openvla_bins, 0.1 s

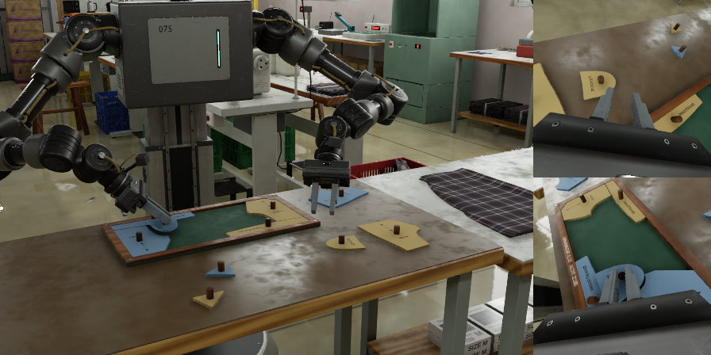R -240 94 1434, 73 60 33, 18 29 -94, 12. L 131 72 1408, -14 86 -49, -98 -5 19, 32. Camera 563, -1 -95 -30

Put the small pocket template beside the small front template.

128 129 128 128 128 128 0 132 130 123 129 115 123 73
